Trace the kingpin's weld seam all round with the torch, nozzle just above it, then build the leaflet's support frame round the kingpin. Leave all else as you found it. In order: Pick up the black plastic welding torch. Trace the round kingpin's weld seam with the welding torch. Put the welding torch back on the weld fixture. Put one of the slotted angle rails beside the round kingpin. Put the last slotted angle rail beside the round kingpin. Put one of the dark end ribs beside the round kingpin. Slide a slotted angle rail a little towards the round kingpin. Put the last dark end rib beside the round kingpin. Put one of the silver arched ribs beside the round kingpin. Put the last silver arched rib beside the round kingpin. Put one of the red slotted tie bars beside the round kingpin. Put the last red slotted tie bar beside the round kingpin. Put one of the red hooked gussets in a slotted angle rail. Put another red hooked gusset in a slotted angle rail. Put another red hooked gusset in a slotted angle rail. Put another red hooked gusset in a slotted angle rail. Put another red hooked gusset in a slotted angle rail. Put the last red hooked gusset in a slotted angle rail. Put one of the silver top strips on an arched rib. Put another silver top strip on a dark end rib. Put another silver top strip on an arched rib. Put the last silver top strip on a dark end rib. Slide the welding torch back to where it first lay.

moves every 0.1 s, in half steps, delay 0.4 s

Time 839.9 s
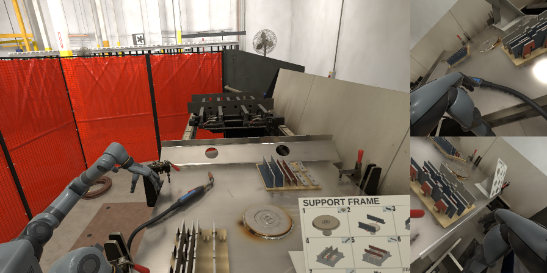C520 R458650343500600501598500522096t517487622i529606624m506607625r482607621e402649267 L424645478500600500403500477096t517513622i529394623m506393625r482393621e332652496

hold
R500498500 L500498500
R500494500e500494500 L500494500e500494500
R500486500e500486500 L500486500e500486500
R500480500e499478498 L500478500e500478500
R499474498e499474498 L500474500e500474500
R499468498e500468500 L500468500e498468501
R500460500e500460500 L500460500e498460501
R500456500e500454500 L499456498e498454501
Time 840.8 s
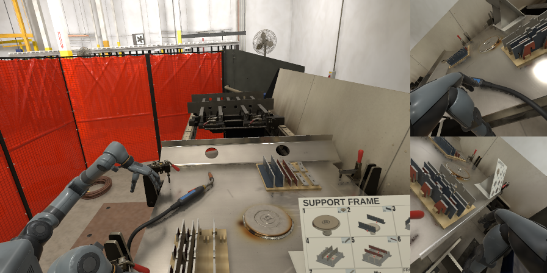C520 R458648343499600501598500522096t517487622i529606624m506607625r482607621e402647267 L424644478500600500403500477096t517513622i529394623m506393625r482393621e332651496

R500450500e500452500 L499450498e500452500
R500444500e503450503 L500444500e504452499
R500446500e503452503 L500446500e504452499
R500452500e501456502 L500452500e503456500
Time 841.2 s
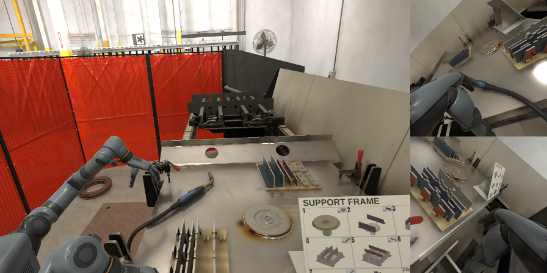C520 R458641343500600500598500522096t517487622i529606624m506607625r482607621e402640267 L424637478500600500403500477096t517513622i529394623m506393625r482393621e332644496

R498452501e501454502 L500454500e500454500
R498454501e500454500 L500454500e500454500
R500456500e499456498 L498456501e500456500
R500456500e499456498 L500456500e500456500
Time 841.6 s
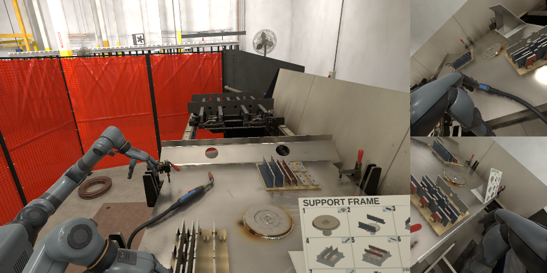C520 R458630343499600501598500522096t517487622i529606624m506607625r482607621e402630267 L424625478500600500403500477096t517513622i529394623m506393625r482393621e333633496

R500456500e500458500 L500456500e500456500
R500458500e500458500 L500458500e500458500
R500456500e500458500 L500456500e500458500
R499458498e500460500 L499458498e500458500
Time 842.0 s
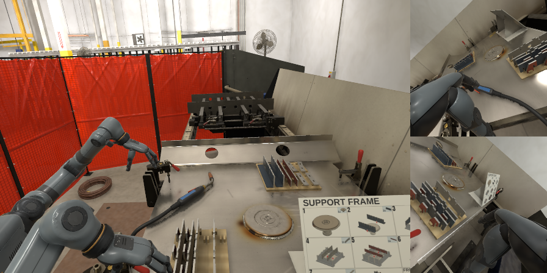C520 R458620343500600501598500522096t517487622i529606624m506607625r482607621e402620268 L424615478500600500403500477096t517513622i529394623m506393625r482393621e333624496

R499460498e499460498 L499460498e498458501
R500458500e500456500 L500456500e500456500
R500458500e500456500 L500456500e500458500
R500454500e500456500 L500456500e500456500
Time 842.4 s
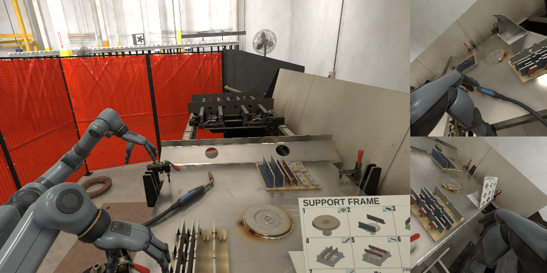C520 R458611343500600501598500522096t517487622i529606624m506607625r482607621e402611268 L424606478500600500403499477096t517513622i529394623m506393625r482393621e333614496

R500456500e500456500 L500458500e500456500
R500454500e500456500 L500454500e500456500
R500458500e500458500 L500456500e500458500
R500458500e500458500 L500458500e498458501
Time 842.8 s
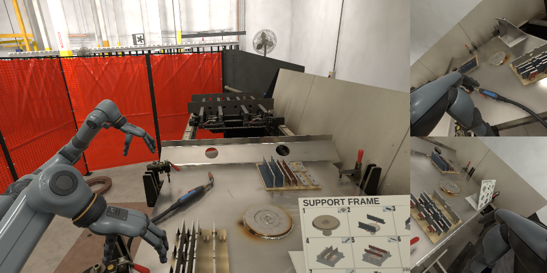C520 R458602343499600500598500522096t517487622i529606624m506607625r482607621e402602268 L424597478500600500403500477096t517513622i529394623m506393625r482393621e333605496

R500458500e500456500 L500458500e498456501
R498454501e500454500 L500456500e500456500
R499454498e500454500 L500454500e500454500
R499454498e499454498 L499454498e500454500
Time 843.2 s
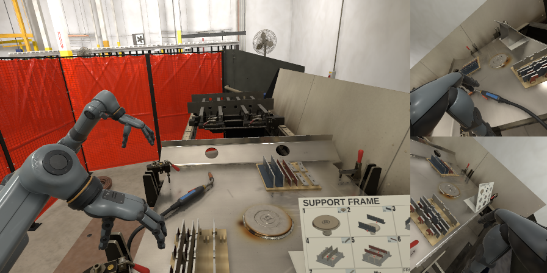C520 R458592343500600501598500522096t517487622i529606624m506607625r482607621e402592268 L424588478500600500403500477096t517513622i529394623m506393625r482393621e333596496

R500456500e499454498 L499456498e497454500
R500456500e500456500 L500456500e498456501
R500456500e500456500 L498456501e500456500
R500454500e500454500 L498454501e500456500
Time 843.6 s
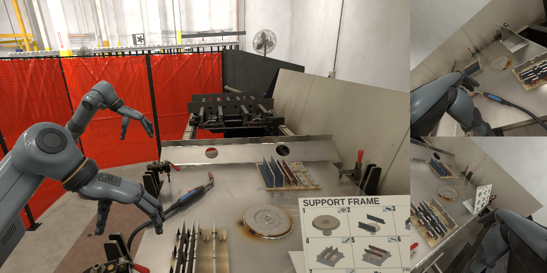C520 R458582343499600501598500522096t517487622i529606624m506607625r482607621e402583268 L424578478500600500403500477096t517513622i529394623m506393625r482393621e333586496

R500454500e500454500 L500454500e500454500
R500454500e500454500 L500452500e500454500
R500456500e500456500 L500454500e500456500
R499456498e500458500 L500456500e500458500
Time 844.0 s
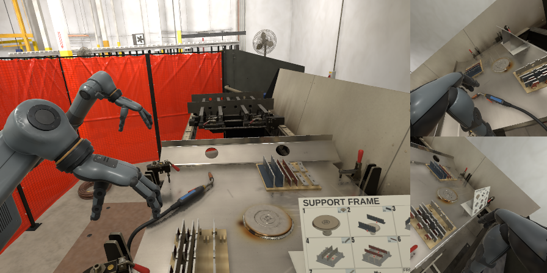C520 R458573343500600501598500522096t517487622i529606624m506607625r482607621e402573267 L424569478500600500403500477096t517513622i529394623m506393625r482393621e333577496

R499458498e500458500 L500458500e500458500
R500458500e500456500 L500458500e498456501
R500462500e499456498 L499462498e496458501
R498468501e496460495 L499468498e493460501
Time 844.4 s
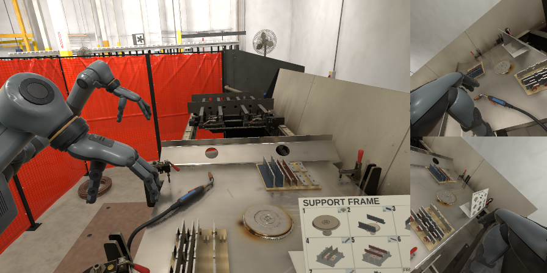C520 R458563343500600501598500522096t517487622i529606624m506607625r482607621e402563268 L424559478500600500403500477096t517513622i529394623m506393625r482393621e333567496

R498474501e497468497 L500474500e496468501
R500480500e500478500 L500480500e497478500
R502486499e500488500 L500486500e500488500
hold
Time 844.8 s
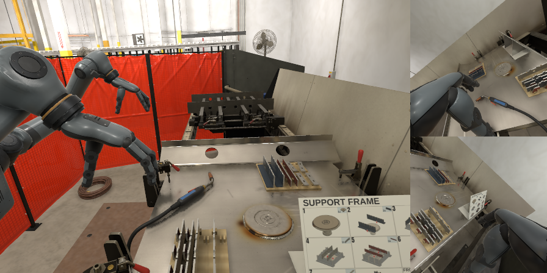C520 R458554343499600500598500522096t517487622i529606623m506607625r482607621e402554267 L424550478500600500403500477096t517513622i529394623m506393625r482393621e333558496

hold
hold
hold
B500500501
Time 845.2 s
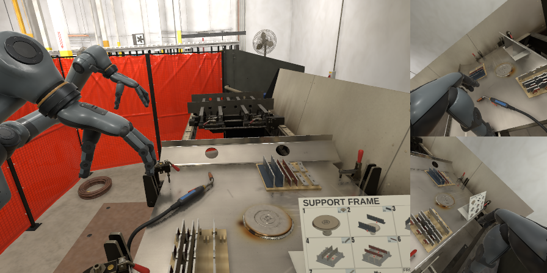C520 R458550343500600500598500522096t517487622i529606624m506607625r482607621e402549267 L424546478500600500403500477096t517513622i529394623m506393625r482393621e332553496

B500500505
B500500512
B500500520
B500500527
R498498504 L498500504 B500500533
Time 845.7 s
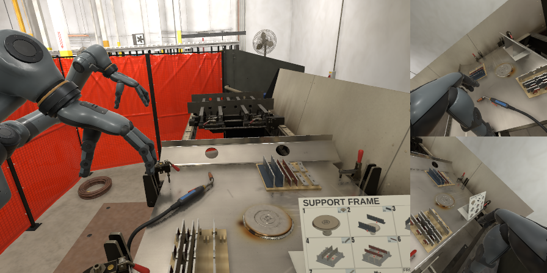C520 R458550343500600501598500522096t517487622i529606624m506607625r482607621e402549267 L424545478500600500403500477096t517513622i529394623m506393625r482393621e332552496

R498498504 B500500539
L497500503 B500500545
R498500501 B500500551
B500500556
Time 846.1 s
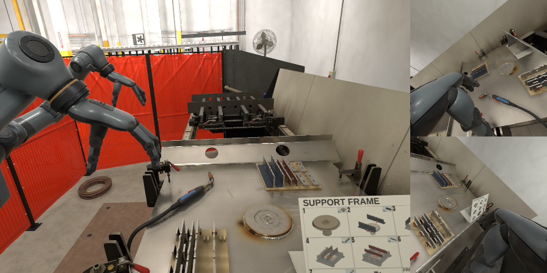C520 R459550350499600501596500527096t517487622i529606624m506607625r482607621e407549271 L418545483500600500404500472096t517513622i529394623m506393625r482393621e326552497

B500500562
B500500566
R498498501 L497498503 B500500571
B500500574
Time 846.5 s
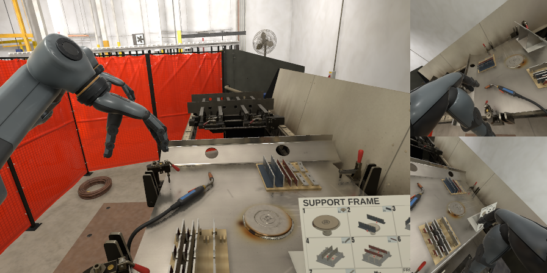C520 R460550369499600500592500539096t517487622i529606624m506607625r482607621e418549284 L402545496500600500408499460096t517513622i529394623m506393625r482393621e308552497

R498498501 B500500579
B500500581
B500500583
L499500498 B500500585
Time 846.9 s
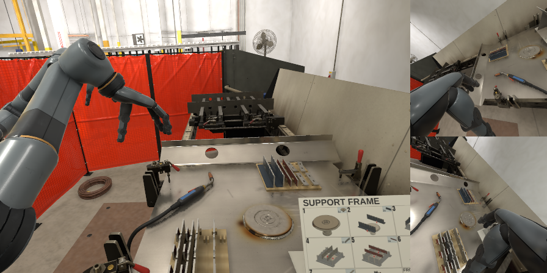C520 R457550396499600500583500556096t517487622i529606624m506607625r482607621e432549305 L375545510500600500418500443096t517513622i529394623m506393625r482393621e283552493

B500500586
B500500587
R497500500 B500500587
B500500586
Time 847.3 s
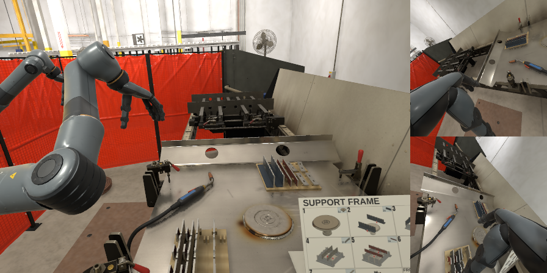C520 R446550429499600500567500574096t517487622i529606623m506607625r482607621e443549334 L339545520500600499434499425096t517513622i529394623m506393625r482393621e254552481

B500500585
B500500584
B500500581
B500500578
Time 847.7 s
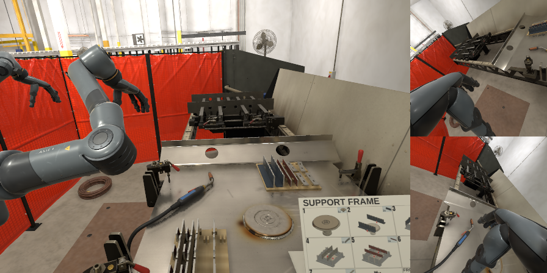C520 R425550459499600500546500589096t517487622i529606623m506607625r482607621e447549367 L300545520500600499455499411096t517513622i529394623m506393625r482393621e227552461

B500500574
B500500570
R503500497 B500500567
B500500561
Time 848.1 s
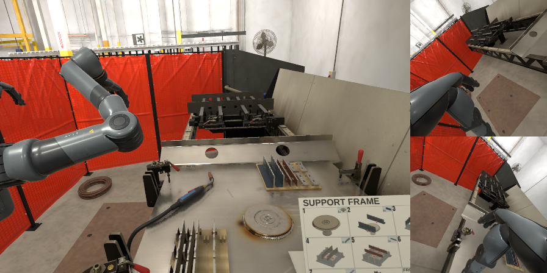C520 R399550483499600500523500597096t517487622i529606623m506607625r482607621e443549400 L262545511500600499478499402096t517513622i529394623m506393625r482393621e206552436

B500500556
B500500551
L503498500 B500500545
R503498500 B500500538
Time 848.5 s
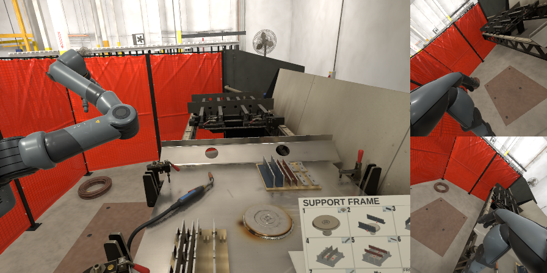C520 R372550498499600500502500600096t517487622i529606623m506607625r482607621e433549425 L232545496500600500499500400096t517513622i529394623m506393625r482393621e194552411

L503500500 B500500531
R504500499 B500500525
B500500519
L503498500 B500500512
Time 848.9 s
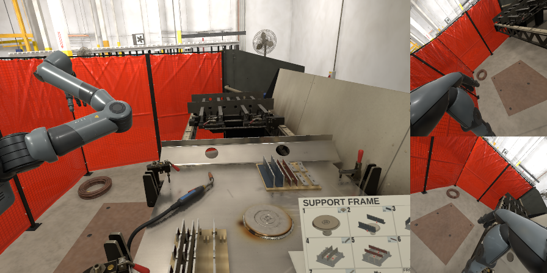C520 R351550505500600500486500599096t517487622i529606623m506607625r482607621e422549443 L213545481500600500515500401096t517513622i529394623m506393625r482393621e188552391

R503500500 L504500502
B502500498
B506500492
B511500484
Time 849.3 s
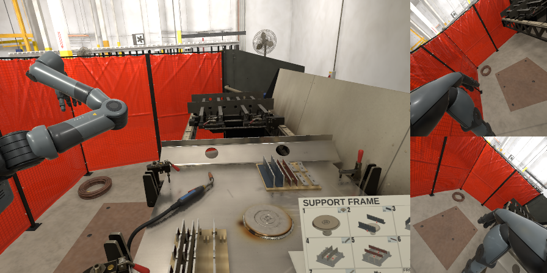C520 R340550507500600500478500598096t517487622i529606623m506607625r482607621e416549451 L204545473500600500523500403096t517513622i529394623m506393625r482393621e187552381

B516500476
B521499470
R504502507 L502500509 B526499465
R504502505 B531499459
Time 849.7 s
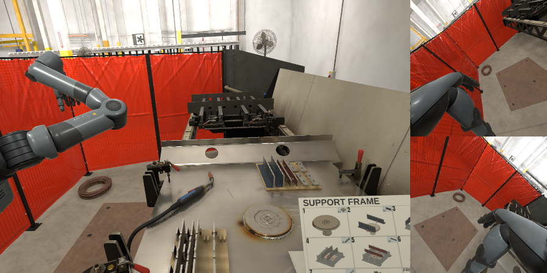C520 R340550507500600500478500598096t517487622i529606624m506607625r482607621e416549452 L204545473500600500523500403096t517513622i529394623m506393625r482393621e186552382

B535499454
L503502503 B539498448
B542498443
R504500502 B546497439
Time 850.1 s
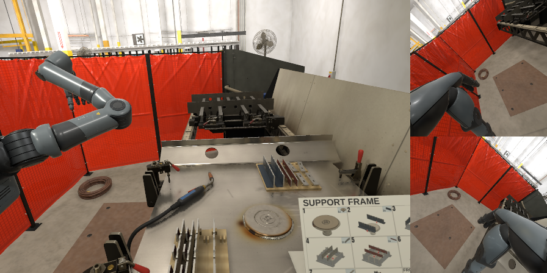C520 R350550514500600500486500599096t517487622i529606624m506607625r482607621e421549451 L212545491500600500515500401096t517513622i529394623m506393625r482393621e187552402

B549497435
B552497431
B555496427
B557496424
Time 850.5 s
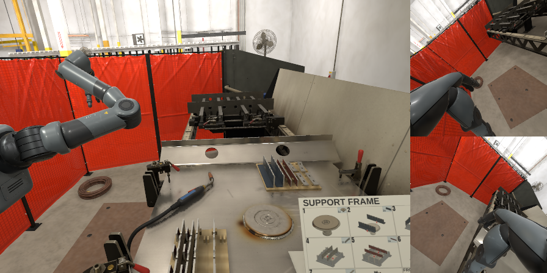C520 R369550523500600500501500600096t517487622i529606623m506607625r482607621e430549451 L230545522500600500500500400096t517513622i529394623m506393625r482393621e191552437

L504498499 B560495421
R506502498 B562495419
L506500500 B563495416
B563495417
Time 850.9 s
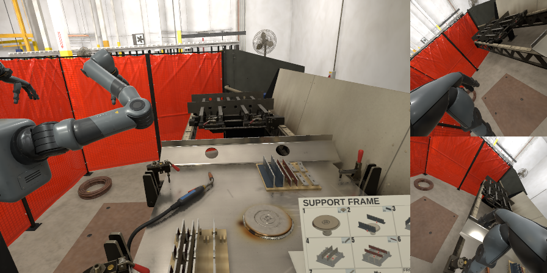C520 R398550531499600500522500598096t517487622i529606623m506607625r482607621e442549448 L261545558500600499479500402096t517513622i529394623m506393625r482393621e205552483

B564495416
R502498496 B564495415
B565494414
L502498496 B564494414
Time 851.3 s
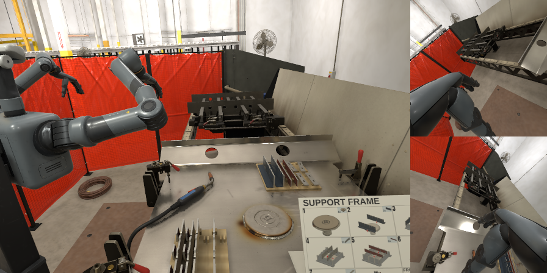C520 R433550532499600500545500589096t517487622i529606623m506607625r482607621e456549440 L307545593500600499456499410096t517513622i529394623m506393625r482393621e235552534

B563495418
B562495421
B560495422
B558495422
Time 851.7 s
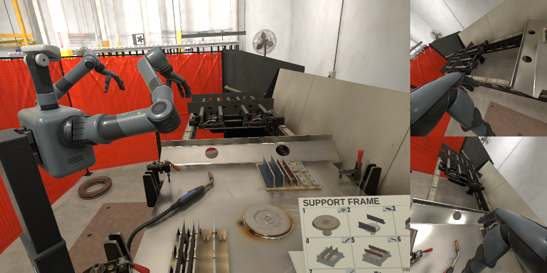C520 R468550525499600500566500575096t517487622i529606623m506607625r482607621e467549430 L362545615500600499434500425096t517513622i529394623m506393625r482393621e277552577

B555496428
B553496432
B550496435
B547496438
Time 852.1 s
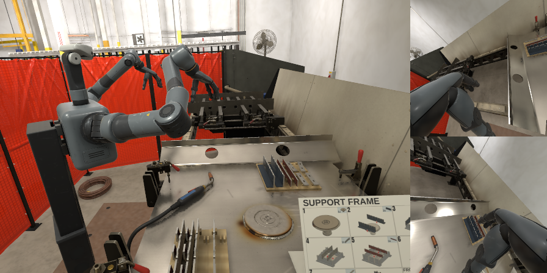C520 R501550509499600500583501556096t517487622i529606623m506607625r482607621e475549418 L420546623500600499418499443096t517513622i529394623m506393625r482393621e328552606

L496498498 B543497444
R499500498 B538497451
R494498500 B535498456
B531498462
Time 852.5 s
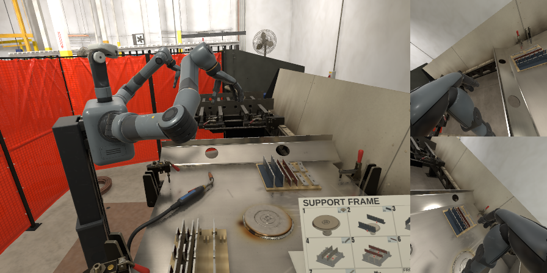C520 R524550490499600500593500537096t517487622i529606623m506607625r482607621e480549406 L469545618499600500408499462096t517513622i529394623m506393625r482393621e376552621

L493498501 B527498468
B522499474
R496498501 B517499482
B512499488
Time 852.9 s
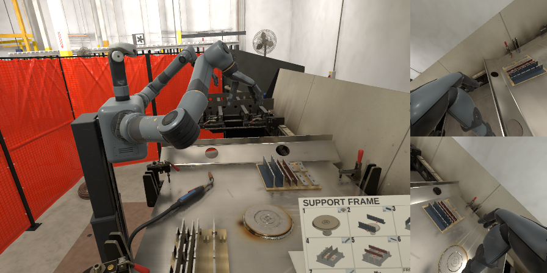C520 R539550471499600501598501522096t517487622i529606623m506607625r482607621e481549396 L506546607499600500403499478096t517513622i529394623m506393625r482393621e414552626

R493496504 L491498502 B507499491
hold
hold
L496498501
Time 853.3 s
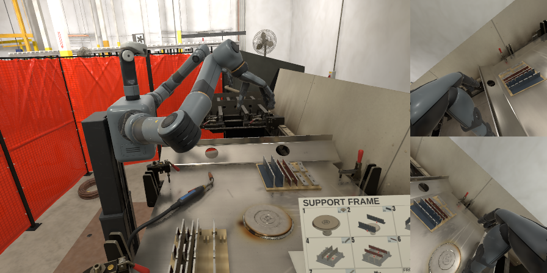C520 R547550461499600501599501513096t517487622i529606623m506607625r482607621e482549391 L525546599499600500401499486096t517513622i529394623m506393625r482393621e435552625

hold
R503502500
hold
hold
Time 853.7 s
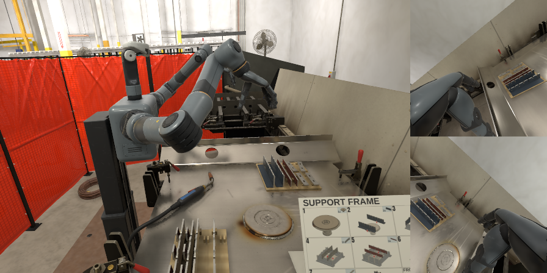C520 R547550460500600501599500512096t517487622i529606623m506607625r482607621e483549390 L527545598499600500401499487096t517513622i529394623m506393625r482393621e438552625

hold
hold
B500500500
R499504496498498501500
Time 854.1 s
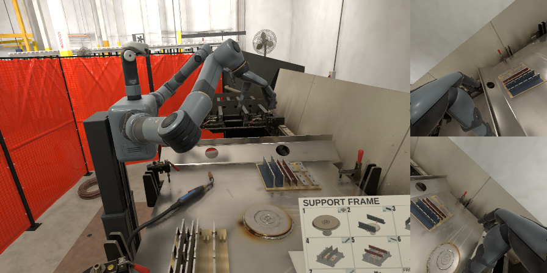C520 R547550459500600501599500512096t517487622i529606623m506607625r482607621e483549390 L527545598500600500401500487096t517513622i529394623m506393625r482393621e438552625

R498512488493494504500e489492493
R498524479486486509500e480484488
R494534465482480513500e469480482
R489544449479474515500e458476478
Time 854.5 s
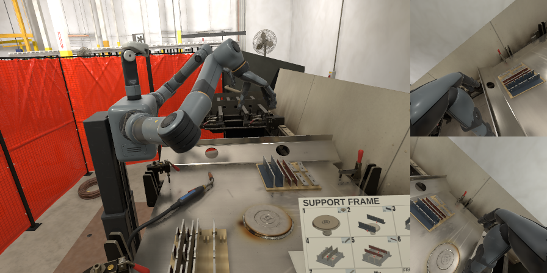C520 R547550459500600501599500511096t517487622i529606623m506607625r482607621e483549390 L527545597500600500401500488096t517513622i529394623m506393625r482393621e438552625

R484552435479470518500e443470472
R480558420480468522500e436468473
R472560408485466526500e427468475
R465560399492464525500e417472476
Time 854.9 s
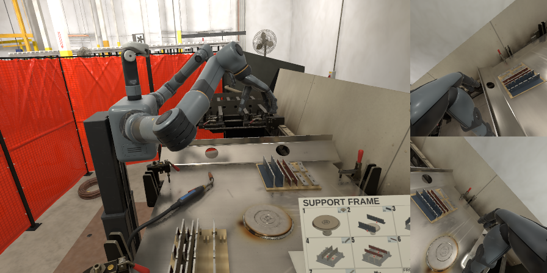C520 R546555455494599491598507520096t517487622i529606623m506607625r482607621e479546388 L528545598500600500401499488096t517513622i529394623m506393625r482393621e438553625

R457562393499464524500e409474479
R447560390507468520500e403476485
R442554394515472511500e400482490
R438552401519474505500e397488495
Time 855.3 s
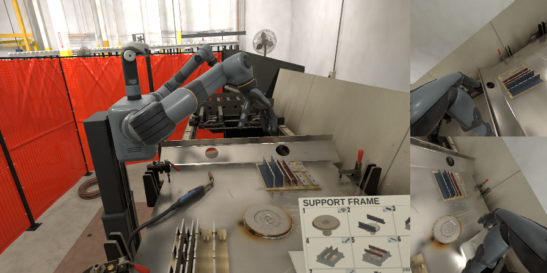C520 R541567438483595474588526541096t517487622i529606623m506607625r482607621e466540382 L527545598500600500401500488096t517513622i529394623m506393625r482393621e438553625

R435548411524478498500e402496502
R438544424526484491500e409502506
R445538434524488485500e415504511
R452532446520492483500e427508512
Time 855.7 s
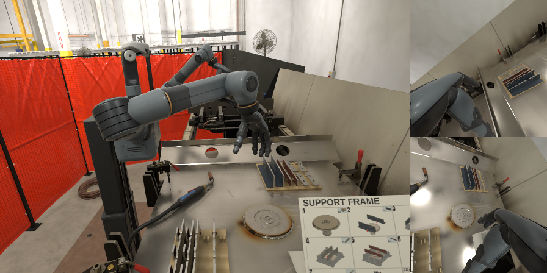C520 R531579415477594473571535561096t517487622i529606623m506607625r482607621e445535378 L528545597500600500401499488096t517513622i529394623m506393625r482393621e438552625

R460528458517496483500
R469522469514498483500
R476516478510500487500
R486510486506500492500
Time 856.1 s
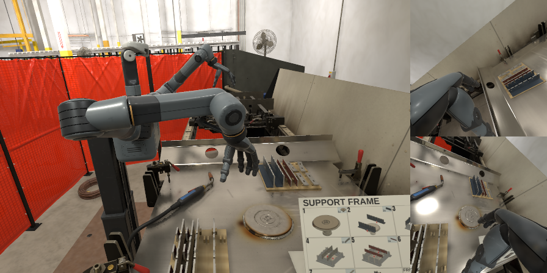C520 R518589398486598489564518575096t517487622i529606623m506607625r482607621e425535379 L527545597500600500401500488096t517513622i529394623m506393625r482393621e438552625

hold
hold
hold
R500500500
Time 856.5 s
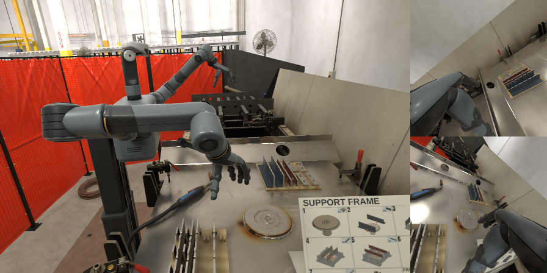C520 R512594391499600499564502577096t517487622i529606623m506607625r482607621e413537381 L527545597500600500401500488096t517513622i529394623m506393625r482393621e438552625

hold
B499500497
B496500489
B493500477
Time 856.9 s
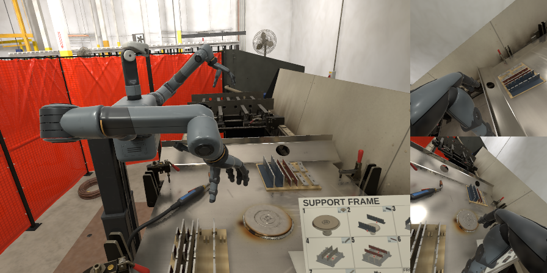C520 R511594390500600500564500577096t517487622i529606623m506607625r482607621e413537381 L527545597500600500401500488096t517513622i529394623m506393625r482393621e438552625

R496500498 L497498497 B489500464
B486501453
R493500495 L496498495 B483501444
L496498495 B481501437
